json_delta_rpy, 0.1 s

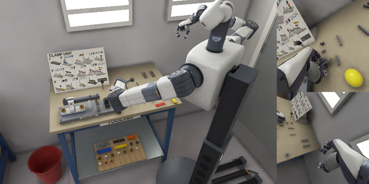R 450 -401 385, 0 -1 -100, 99 17 0, 36, tips 15 21 124, 24 72 125, 6 72 125, -10 40 66, -22 39 59. L 639 86 2, -2 -8 -100, -96 27 0, 0, tips 18 -35 106, 19 -55 108, 6 -44 65, -10 -41 58, -22 -41 52. Base. Camera -262 879 1015, 51 -58 -63, -74 -67 2

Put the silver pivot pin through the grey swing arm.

{"left": {"position": {"x": -0.5, "y": 0.3, "z": 4.1}}}
